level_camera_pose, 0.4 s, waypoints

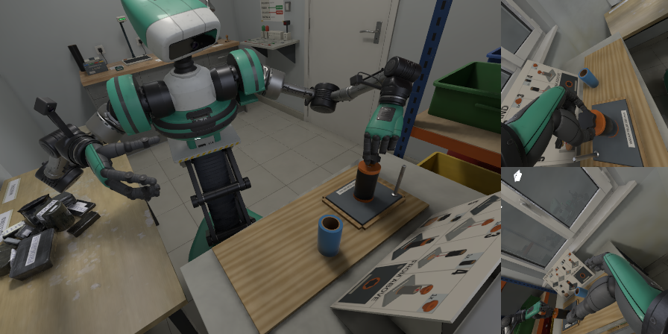R -226 248 383, 97 12 20, 17 24 -96, 96, tips 15 -12 123, 21 106 124, 4 106 125, -13 107 122, -28 104 102. L 277 408 539, 0 100 1, 58 -1 81, 24, tips 14 -18 124, 15 -70 125, 6 -45 62, -10 -43 56, -22 -42 51. Camera 591, -8 60 80, 99 13 0
R443562346597512520517524404096t500500500i500500500m500500500r500500500l500500500 L569602385500600501558499581024t500500500i500500500m500500500r500500500l500500500

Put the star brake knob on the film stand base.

L569602385500600501559499581028t500502500i500497500r500501500l501501500
